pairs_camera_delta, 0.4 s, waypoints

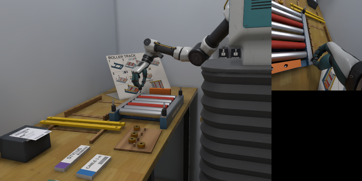R 27 -31 1375, 4 97 22, -84 15 -52, 10, tips 15 34 123, 24 59 125, 5 60 124, -10 43 56, -22 42 51. Base. Camera 380, -4 -97 -22

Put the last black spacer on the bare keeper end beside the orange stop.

position x=+1 y=+20 z=+5 rotation rx=+0.2 ry=+0.4 rz=+0.2 grip=-10 thumb thumb_x=+2 thumb_y=+16 thumb_z=-6 index index_x=-1 index_y=-9 index_z=-3 middle middle_x=+0 middle_y=-8 middle_z=-4 ring ring_x=+0 ring_y=+0 ring_z=+0 little little_x=+0 little_y=+0 little_z=+0 | base forward=+0 left=+0 turn_left=-0.1
